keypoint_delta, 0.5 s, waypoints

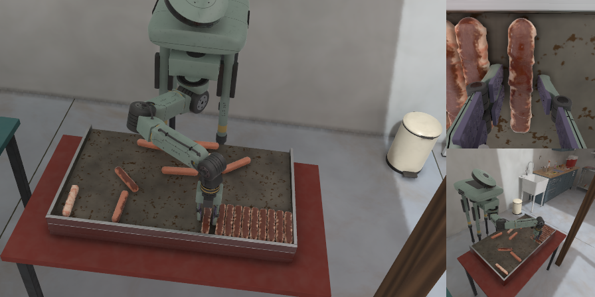R 55 1260 1016, 0 100 0, -100 0 8, 40. Base. Camera 1284, 6 68 73, 100 -9 0

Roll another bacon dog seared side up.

R487449502458500503538500496 B500500500
